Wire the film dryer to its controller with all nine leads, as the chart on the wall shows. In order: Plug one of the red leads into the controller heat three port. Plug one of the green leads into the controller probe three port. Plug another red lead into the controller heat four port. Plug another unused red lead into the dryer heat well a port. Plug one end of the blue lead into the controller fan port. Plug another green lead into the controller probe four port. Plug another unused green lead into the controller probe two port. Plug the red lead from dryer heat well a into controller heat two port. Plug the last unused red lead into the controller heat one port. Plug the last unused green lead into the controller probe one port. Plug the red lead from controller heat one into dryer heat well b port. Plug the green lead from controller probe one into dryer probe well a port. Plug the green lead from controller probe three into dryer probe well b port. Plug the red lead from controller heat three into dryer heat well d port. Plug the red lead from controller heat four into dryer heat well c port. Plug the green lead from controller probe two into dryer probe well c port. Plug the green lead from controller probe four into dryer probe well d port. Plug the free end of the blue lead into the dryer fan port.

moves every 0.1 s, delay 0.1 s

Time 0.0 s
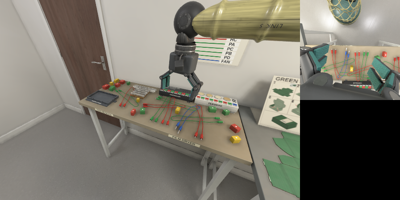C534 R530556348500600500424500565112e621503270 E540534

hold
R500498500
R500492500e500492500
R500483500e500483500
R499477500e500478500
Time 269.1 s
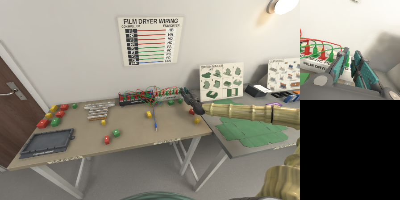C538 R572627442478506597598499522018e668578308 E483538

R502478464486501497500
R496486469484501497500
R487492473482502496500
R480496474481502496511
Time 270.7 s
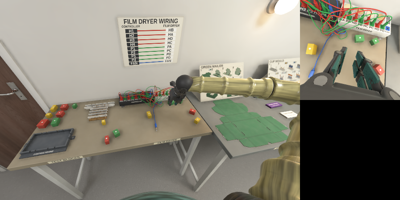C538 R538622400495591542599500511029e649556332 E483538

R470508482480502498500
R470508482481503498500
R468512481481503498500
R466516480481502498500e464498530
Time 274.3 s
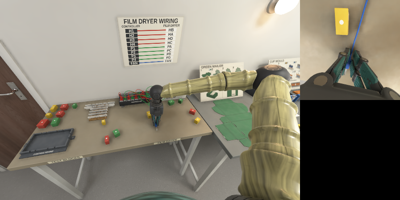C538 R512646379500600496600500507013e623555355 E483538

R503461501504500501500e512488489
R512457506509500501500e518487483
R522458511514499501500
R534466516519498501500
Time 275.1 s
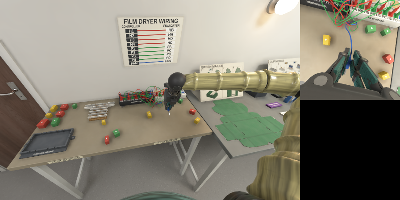C538 R536618391494590544599501511013e653555328 E483538

R546489527526499503500
R545493530527499503500
R543496532527498503500
R541499534527498504500
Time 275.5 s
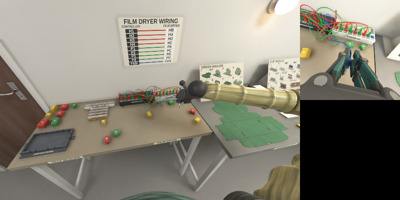C538 R555614404489566574599501514013e668570307 E483538

R540500535527498504500
R538502536526498504500
R534503536524498504500
R527503537522498504500
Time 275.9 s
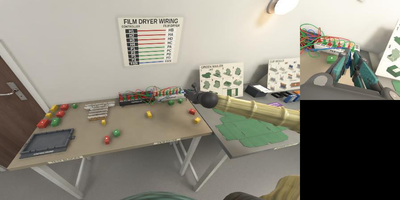C538 R570614418485538591599501516013e674579295 E483538

R520503538521499503500
R514504541519499503500
R506507546515499503500
R499511548510500502500
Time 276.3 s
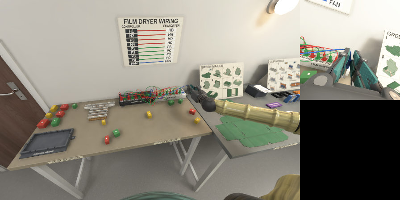C538 R579615435482510598598501518013e673580296 E483538

R495515543e480491543
R494515534501500500500e482494533
R496514523500500500500e486497525
R497510515
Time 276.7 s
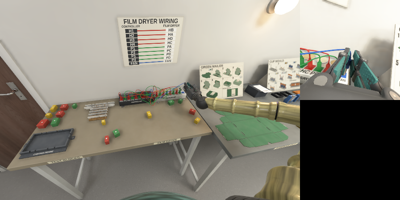C538 R577621452481502598598500519013e665575313 E483538

R497508509
R497504504
hold
R500500500
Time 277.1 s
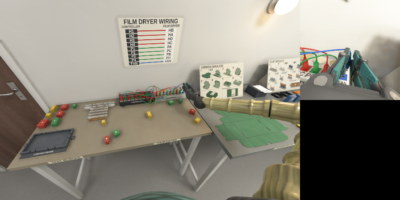C538 R576624455481503598598500519013e662575318 E483538

hold
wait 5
R499502501
R498505501
R498506500
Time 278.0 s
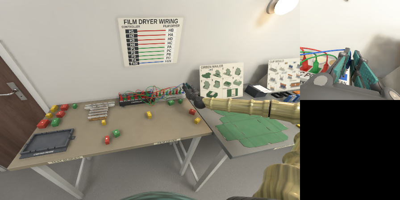C538 R576625456481503598598500519013e662575319 E483538

R499506500
R499507500
R499508499
R500511499
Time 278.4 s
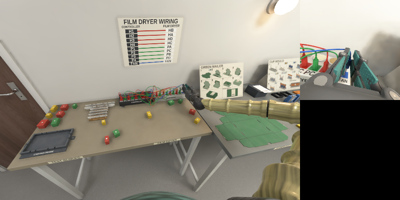C538 R576627456481503598598500519013e661576320 E483538

R500513499
R500515500
R500516500
R500516500
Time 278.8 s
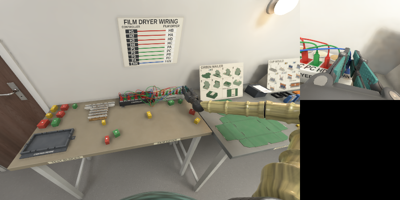C538 R576632456481501598598500519013e660577322 E483538

R500515500
R500509500
R500508500
R500504500
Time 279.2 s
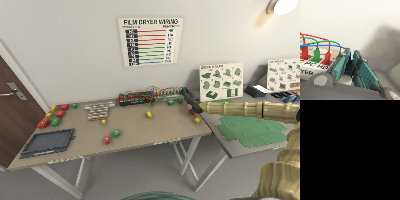C538 R576634456481501598598500519013e660577323 E483538

R500499500
R500498500
hold
hold
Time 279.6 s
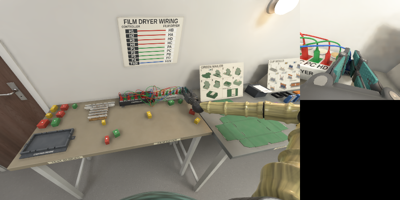C538 R576634456481503598598500519013e660577322 E483538

R499498499500500500510
R500498499500500500505
R500499499
hold
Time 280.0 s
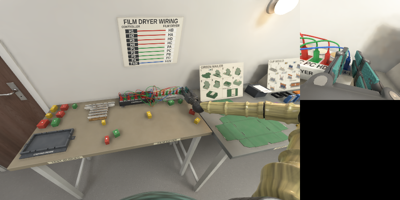C538 R576634456481503598598501519019e660577321 E483538

hold
R500499493
R502497484
R504489475
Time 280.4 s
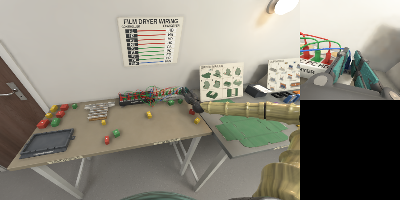C538 R577634452481503598598501519018e662577319 E483538

R505479470
R507472465
R507469460500500500540
R508468456501500500540
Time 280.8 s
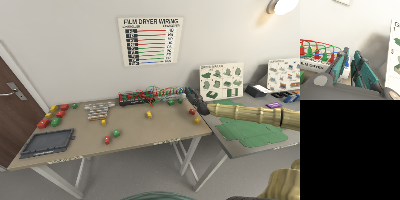C538 R579625440482503598598501518018e668578308 E483538

R508469454501500500540
R508469454501499500530
R508469456
R507471461
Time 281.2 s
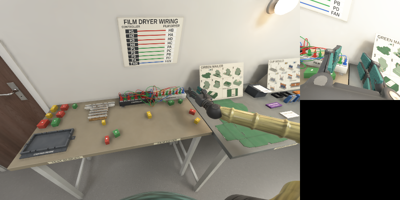C538 R583612420482503598598500518060e677584285 E483538

R506475467
R505480475500500500500
R503485481
R501491490
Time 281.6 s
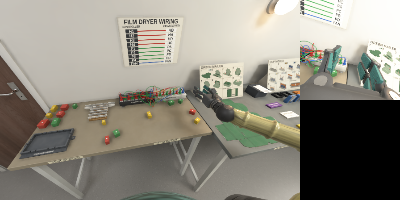C538 R586601406482503598598501518060e681591265 E483538

R500497497
hold
hold
hold
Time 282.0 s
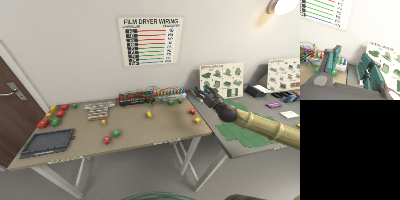C538 R586600405481503598598500519060e681591264 E483538

hold
hold
hold
hold
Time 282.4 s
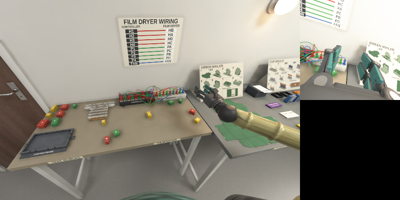C538 R586600405481503598598501519060e681591264 E483538

hold
hold
hold
hold
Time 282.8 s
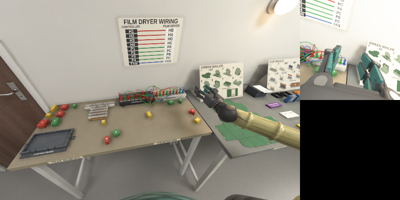C538 R586600405481503598598501519060e681591264 E483538

done
